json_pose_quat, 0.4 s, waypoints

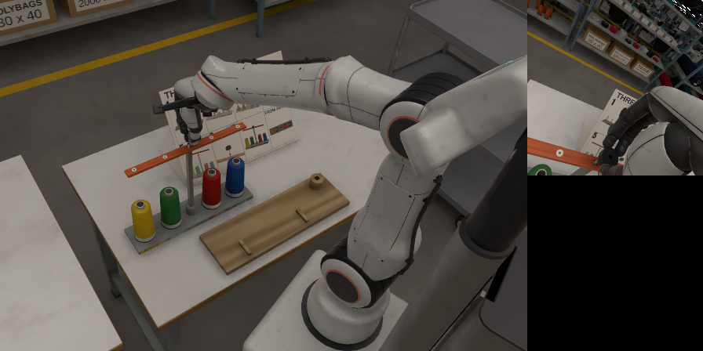R 566 -110 1084, 5 -2 -100, 82 -56 5, 21, tips 21 44 177, 33 86 178, 9 86 177, -15 61 79, -31 60 72. Base. Camera -15 523 1890, 34 -58 -74, -81 -58 8
{"arm": {"position": [0.566, -0.110, 1.084], "rotation": [0.021, 0.884, 0.466, 0.014], "gripper": 0.021, "thumb": [0.021, 0.044, 0.177], "index": [0.033, 0.086, 0.178], "middle": [0.009, 0.086, 0.177], "ring": [-0.015, 0.061, 0.079], "little": [-0.031, 0.060, 0.072]}, "base": [0.000, 0.000, 0.000]}

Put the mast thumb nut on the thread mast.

{"arm": {"position": [0.567, -0.101, 1.076], "rotation": [0.019, 0.884, 0.466, 0.014], "gripper": 0.006, "thumb": [0.022, 0.061, 0.172], "index": [0.032, 0.076, 0.175], "middle": [0.008, 0.079, 0.174], "ring": [-0.015, 0.062, 0.079]}}
